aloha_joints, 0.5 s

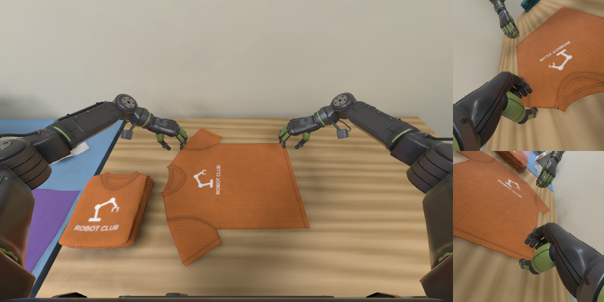R joints 72 41 -82 54 122 -68 -82, 570 -254 62, 2 6 -100, 14 99 6, 36, tips 15 21 125, 21 72 125, 4 72 125, -13 73 121, -27 75 109. L joints 74 40 -87 60 123 -63 -76, 564 203 61, 0 -7 -100, -13 99 -7, 35, tips 15 -22 124, 21 -72 125, 4 -72 125, -12 -73 122, -27 -75 109. Torso joints 427. Base. Head 0 50. Camera 101 0 591, 64 0 -77, 0 -100 0
[1.289, 0.690, -1.511, 1.046, 2.155, -1.093, -1.328, 0.37, 0.015, -0.022, 0.124, 0.021, -0.072, 0.125, 0.004, -0.072, 0.125, -0.012, -0.073, 0.122, -0.027, -0.075, 0.109, 1.262, 0.724, -1.435, 0.944, 2.138, -1.187, -1.430, 0.37, 0.015, 0.021, 0.125, 0.021, 0.072, 0.125, 0.004, 0.072, 0.125, -0.013, 0.073, 0.121, -0.027, 0.075, 0.109, 0.427, 0.000, 0.000, 0.000, 0.000, 0.873]

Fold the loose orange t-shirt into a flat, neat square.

[1.266, 0.662, -1.532, 1.001, 2.175, -1.068, -1.368, 0.37, 0.015, -0.022, 0.124, 0.021, -0.072, 0.125, 0.004, -0.072, 0.125, -0.012, -0.073, 0.122, -0.027, -0.075, 0.109, 1.228, 0.692, -1.429, 0.902, 2.135, -1.168, -1.459, 0.37, 0.015, 0.022, 0.125, 0.021, 0.072, 0.125, 0.004, 0.072, 0.125, -0.013, 0.073, 0.121, -0.027, 0.075, 0.109, 0.428, 0.000, 0.000, 0.000, 0.002, 0.873]
